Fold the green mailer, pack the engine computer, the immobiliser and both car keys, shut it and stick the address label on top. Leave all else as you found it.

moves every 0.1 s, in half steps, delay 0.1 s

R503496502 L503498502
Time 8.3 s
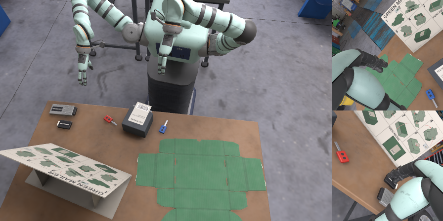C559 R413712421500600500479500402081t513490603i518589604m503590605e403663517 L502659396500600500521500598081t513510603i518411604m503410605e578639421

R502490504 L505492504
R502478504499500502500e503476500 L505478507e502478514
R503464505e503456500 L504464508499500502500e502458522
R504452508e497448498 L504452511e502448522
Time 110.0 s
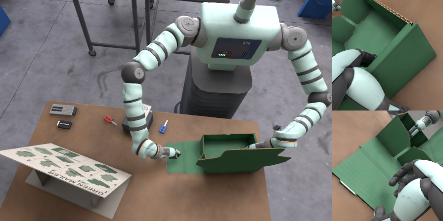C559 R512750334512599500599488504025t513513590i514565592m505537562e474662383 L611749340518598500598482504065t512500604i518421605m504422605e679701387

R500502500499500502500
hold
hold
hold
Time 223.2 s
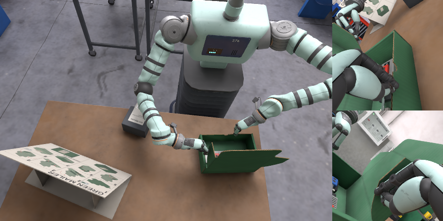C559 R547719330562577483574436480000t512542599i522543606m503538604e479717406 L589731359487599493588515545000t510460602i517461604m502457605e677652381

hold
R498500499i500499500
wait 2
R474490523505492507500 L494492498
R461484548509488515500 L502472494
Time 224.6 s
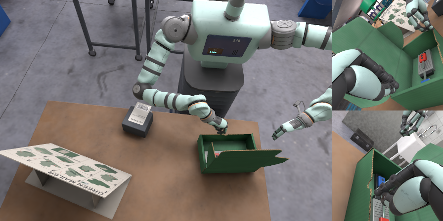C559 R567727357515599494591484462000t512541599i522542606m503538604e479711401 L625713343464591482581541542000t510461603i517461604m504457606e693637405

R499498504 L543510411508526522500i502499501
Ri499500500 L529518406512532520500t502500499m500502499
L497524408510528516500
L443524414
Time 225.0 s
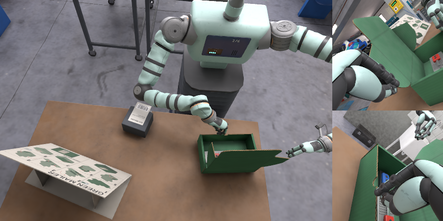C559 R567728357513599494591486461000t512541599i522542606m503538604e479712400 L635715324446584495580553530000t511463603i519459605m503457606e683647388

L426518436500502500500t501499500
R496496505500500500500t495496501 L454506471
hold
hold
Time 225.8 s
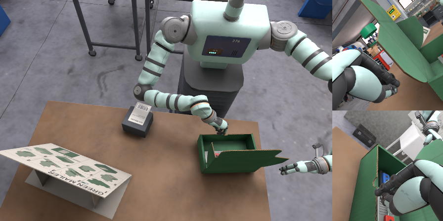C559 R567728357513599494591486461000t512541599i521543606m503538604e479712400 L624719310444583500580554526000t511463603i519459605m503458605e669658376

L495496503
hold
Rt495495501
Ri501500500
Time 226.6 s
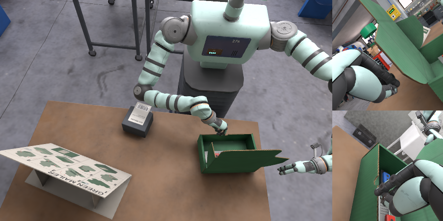C559 R567730357513599494591486461000t512541598i522542606m503538604e479712401 L622719310444583500580554526000t511463603i519459605m503458605e669658376

R500516503i499500500 L481496523
L494496533497496500500
R496510502 L503496541496492499500
L502496545493488499500
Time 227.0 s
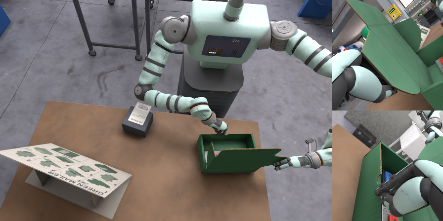C559 R568731357513599494591486461000t512540598i521543606m504537602e480714402 L620719316444583498579555527000t511463603i519459605m503458605e673655378

L494498549490486500500e543480539
L484498549487484500500e540486540
L475496547487484500500m500502499
L466496539489484501500
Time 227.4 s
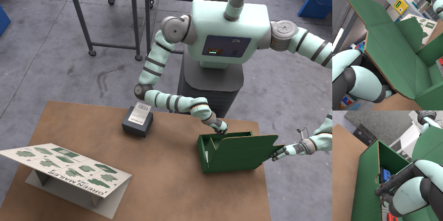C559 R568732358513599494591486461000t513540599i521543606m504535601e480714402 L618719325445582484576557532000t511464603i519460605m503458605e683651387

L458498533490482502500
Rt497508497i499492497m500499500 L452498525490480502500t501499499
Rt499509498i498492497m500497499 L451498517488480503500t502496499i500499500m501502499
Rt499507500i497494498m500499500 L453500508487482500500t503489496i500503498m501505498
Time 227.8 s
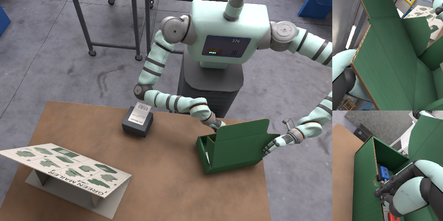C559 R567732358513599494591486461000t512542598i521538604m503538604e480714402 L610719331448580469570560538000t510465603i518463604m503458605e690655394

Rt500507499m501499499 L460498499488484498500t504485494i499505497m501506497e507576516
Rt501507498i498498499 L463498498490486500500i499504498e502582517
Rt502508497i498497498m501497497 L463498496490492500500e491554498
Rt502509497i498496498 L463498486493496499500t504487495i499503499e477514471
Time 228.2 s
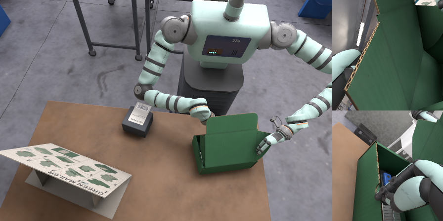C559 R567733357513599494591486461000t512544599i519536603m503540604e480714403 L602719330453578458567562540000t510462602i517467601m504458605e692670399

Rt502510496i498494496m501495497 L464498474493492497500t504488496i499503499m500506497e469486455
Rt502510496i497492496 L473498470494490495500i498504498m500506497e468474454
Rt502510495 L481498472497490495500t504488496i498505498
Rt502511495m500494497 L487496474495492496500t503492497i499503498m500505497
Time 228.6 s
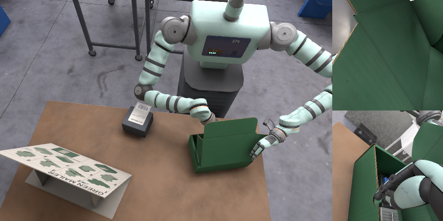C559 R567733357513599494591486461000t513546600i520535603m504540604e480714402 L596719325457577453567562541000t510461603i518463604m503457606e687669391

Ri497495497 L493496477t504488495i499506497m500507496
Rt502510495 L496498479t503496499i499501499m500504498
Rt500501500i498500499m500497499 L498498486
Rt500501500i499499499 Lt503500500i501497501m501502499
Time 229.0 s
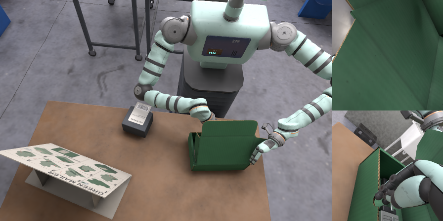C559 R567733357513599494591486461000t513547600i519536603m504540604e480714402 L595719320459577451567562541000t509461603i517463604m502457606e684668388

Rt499494503i500504501m499500500
Rt499493503i501504502 Lt502500500
Li501499501m500502499
Rt499494502i502503502
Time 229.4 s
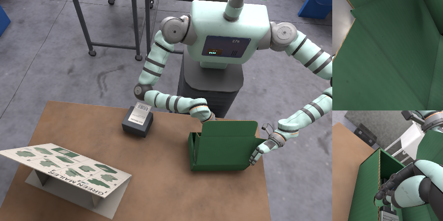C559 R567733357513599494591486461000t511546601i518537603m503541605e480714402 L595719320459577451567562541000t510462603i518461604m503457606e683668387

Ri502503502 Li501498501
Rt498494501 Lt501502500i501497501
hold
Rt497493502i502504502m500501501
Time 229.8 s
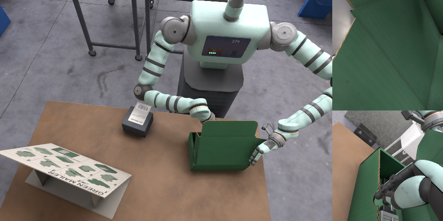C559 R567733357513599494591486461000t512545601i519537604m503540605e480714402 L595719319459577451567562541000t510462603i519461605m502456606e683668387

Rt497495502 Lt501500500i501498501
Li501498501
Rt497495501 L505498519502500501500
Ri502504501 L515498545503504502500i500499500
Ri502503501 L518496551502510507500
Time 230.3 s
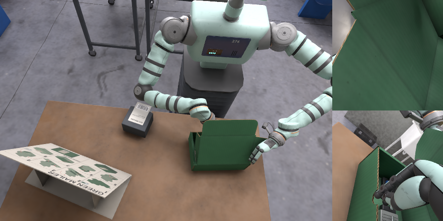C559 R567733357513599494591486461000t512544600i520539604m503540605e480714402 L595719322458577452567562541000t510462603i520460605m502457606e684668388

Rt496496501m500501500 L518498535505512507500e529580559
L519500521505512504500e515628574
L532498515503510505500e502636581
L542502511503508505500
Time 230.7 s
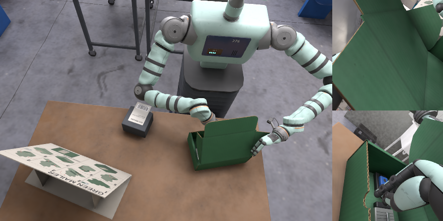C559 R567733357513599494591486461000t512544600i521540605m503540604e480714403 L599719330451577460569563536000t510463603i519462604m502457606e690683401

L548500508509524507500i501497501
L557498499515540507500
L544496497511532506500t501500499m501502499
L517496498
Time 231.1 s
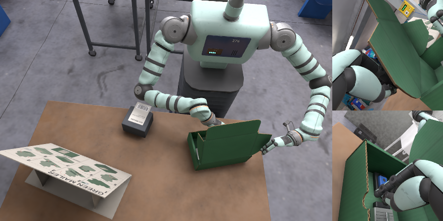C559 R567733357513599494591486461000t512544600i521540605m503540604e480714403 L611719331441577477572564527000t510463603i519461604m502457606e688699410

L502496501502502501500
R499496504i501502501 Li501498501m500502499
hold
Lm500502499
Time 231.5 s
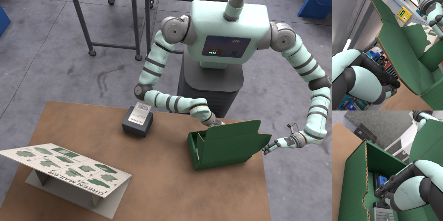C559 R568733357513599494591486461000t512544600i522540605m503540604e480714402 L611719331439576479572564526000t510463602i519461605m503457606e687700409

Ri501501500 Lt500499500
hold
R498496503
hold
hold
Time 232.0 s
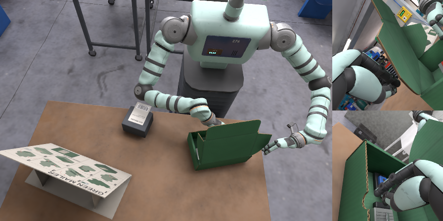C559 R567733358513599494591486461000t512544600i522540605m503540604e480714402 L611719331439576479572564526000t510463602i520459605m503457606e687700409

R514524498504492511500 L531494512500498497500i499501500
R528552494508486522500 L563490527501494496500
R528560494508484525500 L558484552501486496500
R521558496507484521500i499500500e545500479 L530478575501476496500
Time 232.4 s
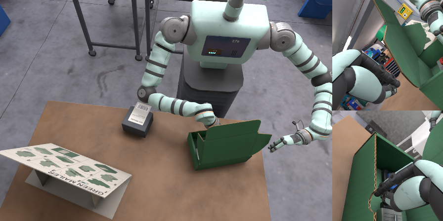C559 R571741356503600499594497467000t512544600i522541605m503540604e484713399 L620718335442578477572563529000t510463602i519460605m503457606e691698414

R508546499503490512500 L490472587501470498500
R499530502 L454470583500468500500m501502499
R496518502 L443476555499476502500
R497508500 L444482522499486504500
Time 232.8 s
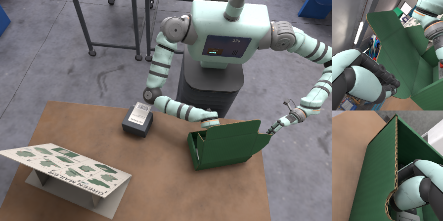C559 R573750356494600501596506473000t512544600i522541605m503540604e490714397 L617713352450579465565561545000t510463602i519460605m503457606e702683429

R500504500 L453486504498488506500e493406428
R498506499 L463486498496486505500
R497508500500500500500 L462488500498484503500i499501500
L448488489498482503500
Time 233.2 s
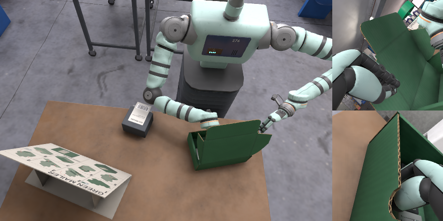C559 R573751356495600501596505473000t512544600i521539604m503540604e491714397 L608710352451576458558565550000t510463603i519460605m504457606e702664417

L432490466496478505500
Rm500501501 L441492445495476503500
L468494431493478505500i500501500
R496508502t495496501 L490494426495484503500
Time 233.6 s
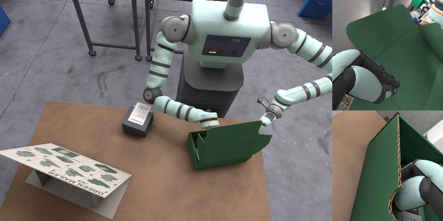C559 R573751356495600501596505473000t512543600i521539604m503539604e491714397 L596709343456574448547568557000t510464603i518460605m504457606e694669402

L503494426496488502500
L507496431
Ri501502501 L508500442500496500500
L506498464500498500500m499501500
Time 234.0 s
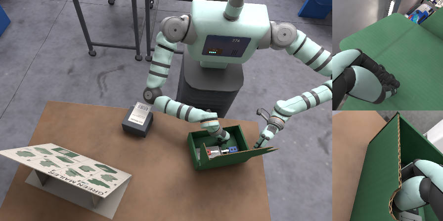C559 R573751356495600501596505473000t512543600i521539604m503539604e491714397 L597709328459572444542570558000t510464603i519460605m504458605e689672395

hold
L504496524501506498500
L508498560504514495500
Rt495496500 L530500578507522495500
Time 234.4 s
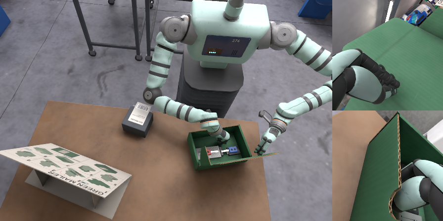C559 R573751356495600501596505473000t512543600i521538604m503539604e491715397 L598709328458573446544569558000t510464603i519460605m503458606e689671395

L556504581507530495500
Ri502502501 L562510560507532495500
L557514531507528495500
Ri502503501 L557516509505524494500m501502499
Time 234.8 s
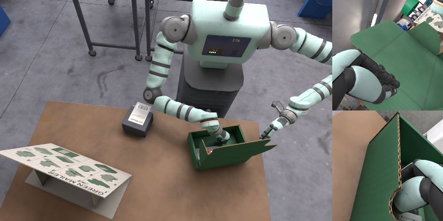C559 R573751356495600501596505473000t512542599i521538604m503539604e491715397 L609711343451576458558565550000t510464603i519460605m503458606e699667411

L562518496503520493500e498616573
L563520466502526494500e477600520
Rt494497501 L545522434504538498500e453580453
L503522410516548505500e423562385
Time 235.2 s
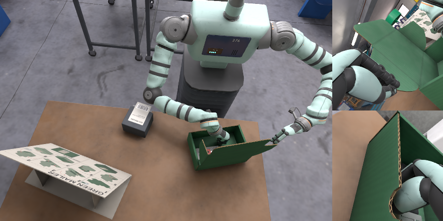C559 R573751356495600501596505473000t512542599i521538604m503538604e490715397 L622716339447580471569560539000t510464603i519460605m503458606e699688423

L463518406525550510500e394544351
L462510442518534507500e419522397
L481500482
Ri503504501
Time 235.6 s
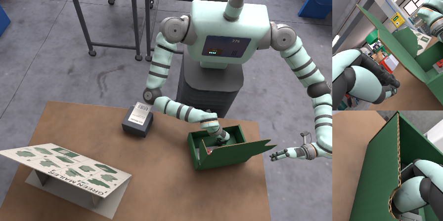C559 R573751356495600501596505473000t512542600i521538604m503538604e491715397 L618719324437578498575561525000t510464603i519460605m503458606e681698399

hold
hold
Rm499503502
Rt494497500 L490496502
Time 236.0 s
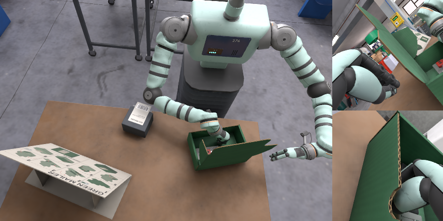C559 R573751356495600501596505473000t512542600i521537604m503538604e490715397 L618719324438578498575561525000t510464603i519460605m503458606e681698399

L476496504e485516496
L471498507e483522499
Ri503505502 L476496514e494516508
L484496526498496499500e509510520
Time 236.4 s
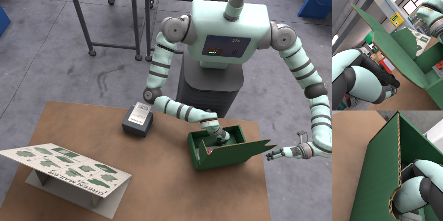C559 R573751356495600501596505473000t512541599i521537604m503538604e491715397 L613719325438578498575560526000t510464603i519460605m503458606e679701399

L496498537497494498500
R498508503 L497498546494490498500
L490498548491484498500
L481498546490480500500
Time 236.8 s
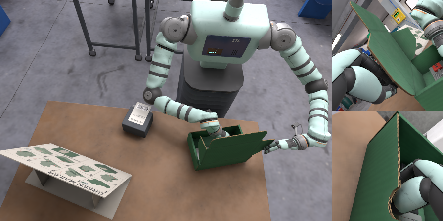C559 R573751356495600501596505473000t512542599i521538604m503538604e491714397 L612719333440579491575560529000t510464603i519460605m503458606e683703407

L472498544488476498500i499501500
L463498540490474497500
L457498532493474499500
L451500522493474499500
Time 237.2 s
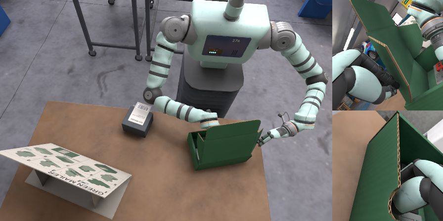C559 R573751356495600501596505473000t512542599i521538604m503538604e491714397 L606719341445579473570561538000t509465603i518462604m503458606e689704418

L445498515490476497500
L442496505487476497500t501498499i501499500
L445496495485472496500m500500499e418602519
Ri504505502 L453496483488474493500t501498499e411590508
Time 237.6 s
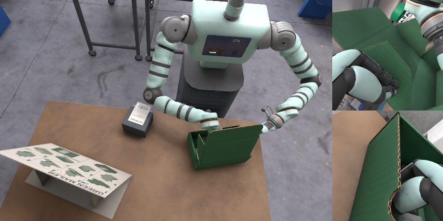C559 R573751356495600501596505473000t512542599i521537604m503538604e491714397 L596719343453577457563563545000t510465603i518462604m503459605e686709420

L461498472493482492500e423558490
L468498467496488492500i500498501
L475498467496490492500
L484500469498492493500
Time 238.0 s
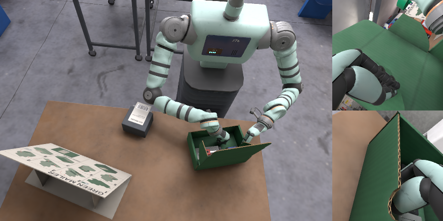C559 R573751356495600501596505473000t512542599i521537604m503538604e491714397 L588719337463577448560563549000t510465603i518462604m503459605e670723419

L490500471498494496500
L494498475t500499499
L499498479498498499500
L500496484i500501500
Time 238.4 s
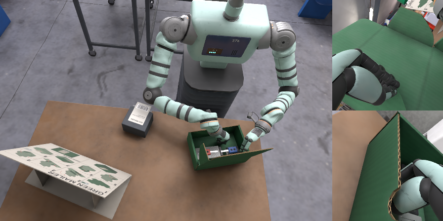C559 R573751356495600501596505473000t512542599i521537604m503538604e491714397 L587719331467577445560562551000t510465602i518460605m503459605e664724415

L501498493
Lm500500501
L500498500
hold
hold
